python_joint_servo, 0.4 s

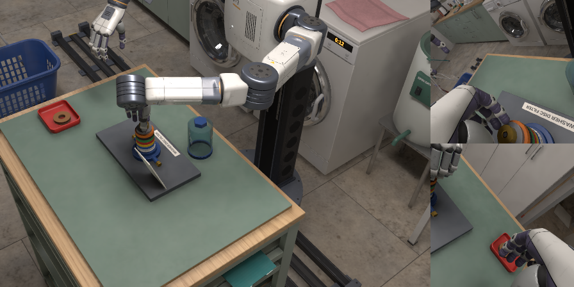R joints 101 46 -82 111 -104 76 -132, 549 -124 1115, 0 1 -100, 94 34 0, 66, tips 15 6 124, 21 87 125, 4 88 126, -12 88 122, -28 90 109. L joints 96 27 -90 53 130 -99 -92, 606 157 1057, 0 0 -100, 54 84 0, 26, tips 15 -27 124, 22 -68 125, 4 -68 125, -13 -63 121, -28 -65 109. Torso joints 687. Base. Camera 1100 1122 2024, -44 -57 -70, -81 59 3
right.servo_j([1.765, 0.798, -1.429, 1.935, -1.809, 1.330, -2.312])
right.gripper.move(0.066)
right.move_thumb(0.015, 0.006, 0.124)
right.move_index(0.021, 0.087, 0.125)
right.move_middle(0.004, 0.088, 0.126)
right.move_ring(-0.012, 0.088, 0.122)
right.move_little(-0.028, 0.090, 0.109)
left.servo_j([1.677, 0.464, -1.569, 0.917, 2.268, -1.720, -1.605])
left.gripper.move(0.026)
left.move_thumb(0.015, -0.027, 0.124)
left.move_index(0.022, -0.068, 0.125)
left.move_middle(0.004, -0.068, 0.125)
left.move_ring(-0.013, -0.063, 0.121)
left.move_little(-0.028, -0.065, 0.109)
torso.move(0.687)
base.move(0.000, 0.000, 0.000)

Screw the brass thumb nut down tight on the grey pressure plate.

right.servo_j([1.755, 0.804, -1.434, 1.941, -1.819, 1.320, -2.310])
right.move_index(0.021, 0.088, 0.125)
right.move_middle(0.004, 0.088, 0.125)
right.move_ring(-0.012, 0.087, 0.122)
right.move_little(-0.027, 0.089, 0.109)
left.servo_j([1.725, 0.741, -1.640, 1.397, 2.110, -1.136, -0.771])
left.gripper.move(0.035)
left.move_thumb(0.015, -0.022, 0.124)
left.move_index(0.021, -0.072, 0.126)
left.move_middle(0.004, -0.072, 0.125)
left.move_ring(-0.013, -0.072, 0.121)
left.move_little(-0.028, -0.074, 0.109)
torso.move(0.692)
